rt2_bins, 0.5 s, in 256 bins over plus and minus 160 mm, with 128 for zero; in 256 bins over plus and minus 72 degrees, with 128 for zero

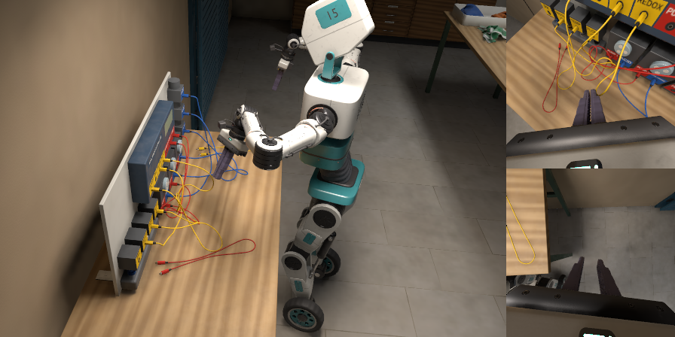R 415 -439 191, 25 3 -97, 10 -99 0, 32. L 370 394 201, 26 42 -87, 86 -51 1, 3. Base. Camera -196 1679 1274, 25 -76 -59, -93 -35 6

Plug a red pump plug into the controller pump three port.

0 128 128 128 128 128 128 191 106 222 84 127 129 107 242 128 128 128
